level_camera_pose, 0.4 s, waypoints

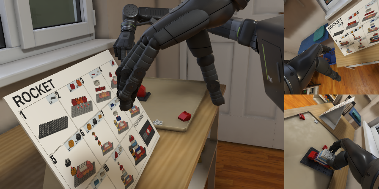R -62 267 1153, -1 100 0, -23 0 -97, 25, tips 15 26 124, 25 66 125, 6 66 125, -10 43 56, -22 42 51. L 37 128 363, 0 100 0, 100 0 -10, 96, tips 15 12 123, 21 -106 124, 4 -106 125, -13 -107 122, -28 -104 102. Base. Camera 406, -1 32 95, 100 3 0
R484567538499600500477500403025t500500500i500500500m500500500r500500500l500500500 L509532341500600500600500490096t500500500i500500500m500500500r500500500l500500500 B500500500

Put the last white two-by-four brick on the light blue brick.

R484567539500600501474500403011t501517495i498492498m500492497r500499500
